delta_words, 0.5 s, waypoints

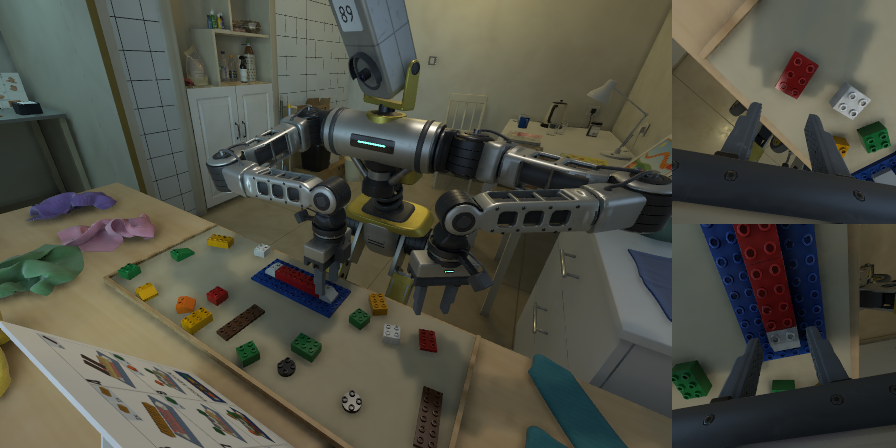R 2 440 522, 0 100 0, 51 0 86, 45. L 209 424 442, 0 100 0, -99 0 -10, 45. Base. Camera 493, 2 49 87, 100 -5 0

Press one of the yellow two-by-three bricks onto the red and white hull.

R left 153 up 10 away 100 ccw 9 L left 86 down 9 away 51 tipaway 0 B500500500
